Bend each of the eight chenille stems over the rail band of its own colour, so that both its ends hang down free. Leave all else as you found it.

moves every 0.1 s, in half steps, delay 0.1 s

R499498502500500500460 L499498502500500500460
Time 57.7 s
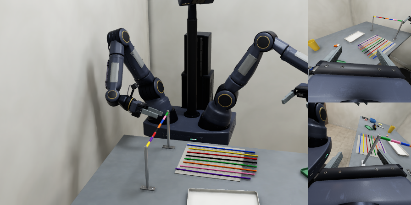C523 R504691674591529471482467408110e455617745 L643667639424528442444517581110e629618715

R493498486497504503460 L493508494503504490460
R481500462492512506460 L484522483506510477460
R472500443491518510500 L477530477506514469500
R467500431490522514460 L475534477507516465500
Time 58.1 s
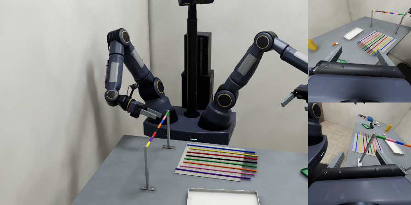C523 R501691669589531466478463410092e455618744 L641670636425537446450520584102e629618714

R466500427490522514461 L473536476510516463460
R462502426490520516500 L473538476510514463460
R462502426490520516500 L473538478508514463460
R462502426490522516500 L472540480508514463470
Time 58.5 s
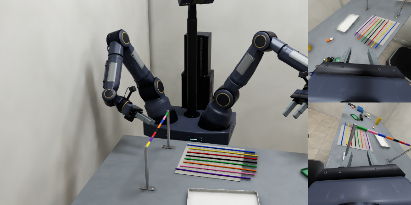C523 R494691653579537451470454416046e455618741 L635678631432559457465526590044e627618713

R462500426491522516500 L470540482510514463500
R461496428493520517500 L471538484510514463500
R460494431493518517500 L470538488507514465500
R458490431495518517500 L468538489508514463500
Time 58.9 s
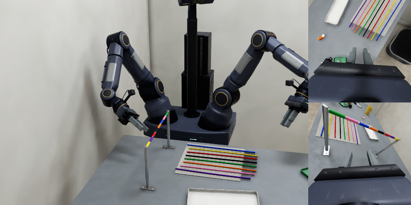C523 R486691637567542439464446424046e455620737 L629687627446578468483527595021e625617712

R456486432498518516500 L467538491508512463500
R455482434499518518500 L467538493508512463500
R452478438501518519500 L466538495506512462500
R455474443503516519500 L468536498505512464500
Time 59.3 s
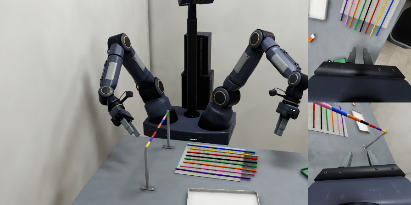C523 R477689623553549431462441429046e457621731 L622695625466591477499524597021e623616711

R455470444507516519500 L467534501505512464500
R452466446509516519500 L468536504508512463500
R451464450509514519500 L467534508506512462500
R451462452511514522500 L466534512506512462500
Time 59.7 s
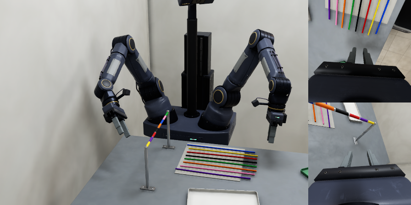C523 R467682611538560429463440430046e463621725 L616703625489598483513518597021e622616708

R454460457513514520500 L467530516506512462500
R455460459514512518500 L470530519506512462500
R455460465514510516500 L470528521504512462500
R458458470516508517500 L469528523504512462500
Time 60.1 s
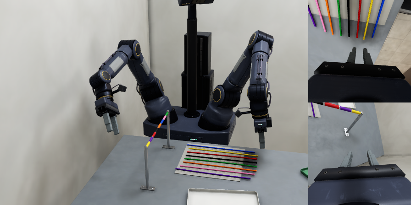C523 R457674602523571433465442427046e470624716 L609710628515598486525510596021e621617704

R469468484513506512500 L478520519501508471500
R487486494507504506500 L491508510
hold
L499498502500500500500
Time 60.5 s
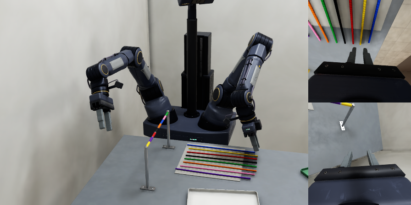C523 R452669598515577438466446423046e472630708 L605713630530594486531504595021e619618699

R499498502
hold
L499512502502500501500
R497498503 L497534503502500499500e510516472
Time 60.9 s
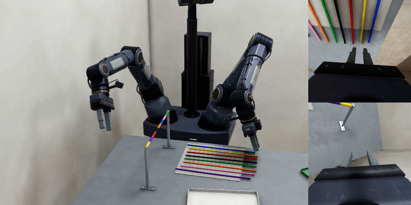C523 R452669598515577438466445424046e472629708 L605714630530594486531504595021e619618699

L497544503502500499500
L497536503502500501479
L499522502
L499510502
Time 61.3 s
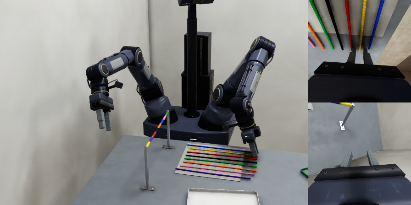C523 R452669598515577438466445424046e472629708 L605721630530595488531502595021e620621693

hold
hold
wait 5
R499498504
L499496504
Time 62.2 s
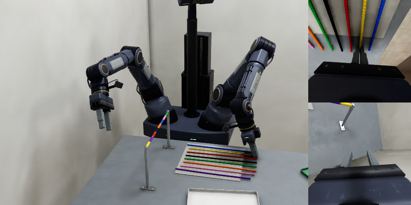C523 R452669598515577438466445424046e472629708 L605722630530595488531502595003e620622693

hold
R501498504
hold
hold
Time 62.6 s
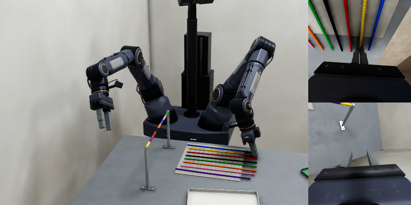C523 R452669599515577438466445424046e472629708 L604722631530595488531502595003e620621693

L492480490498500508500
L481450472494498521500
L468428456492496531500
L457422445490496530500
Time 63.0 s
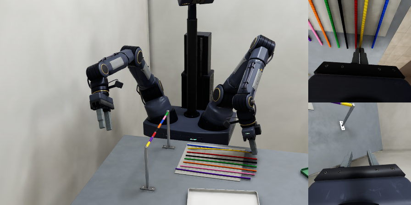C523 R452669599515577438466445424046e472629708 L602716627521597486530507595003e620620695

L447422434488496528500
L440420428488496528500
R500500500499500502500 L436426431488494524500
R502500501 L430430430487494519500
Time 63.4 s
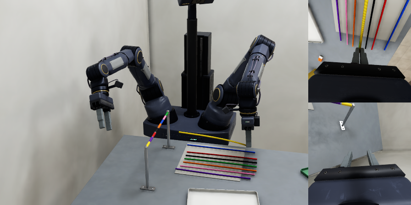C523 R452669599515577438466445424046e472629708 L591700613501598479524520595003e620620695

R506500500501500502500 L423440432488494513500e487522449
R508500500501500504500 L416450434489494511500e479526440
R511502497500500506500 L410456435488496507500e465528437
R511502497500500506500 L407462438489496503500
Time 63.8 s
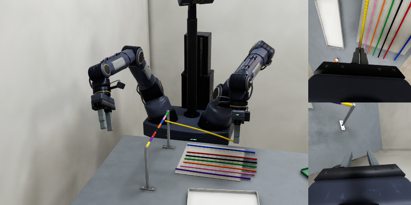C523 R453670598513578438467445423046e473629708 L574688599493596471517529594003e617624686

R511502497502500507500 L402468439488496499500
R514502495502500509500 L402476441488496497500
R518504494503500511500 L399480444488498497500
R519504493503500511500 L402484447489498495500
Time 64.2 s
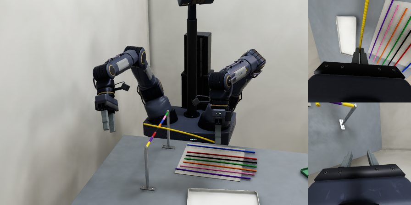C523 R456671597509579439471444423046e476629707 L554682586495593465515536592003e604630673

R523506492505500514500 L403490453489498493500
R528510489506500518500 L403496460490498491500
R535512485506500522500 L411506470490498491500
R541516480507500527460 L422516483490498491500
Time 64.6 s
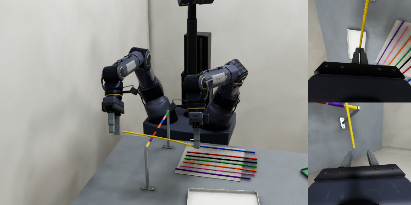C523 R461673594500582442477444421046e482631704 L533681577500591459516541590003e584638663

R536512483506500524460 L446518494492500492500
R521506491502500515460 L476510498
R506500500500500506460 L496502501
R501500502500500500471 L501500502
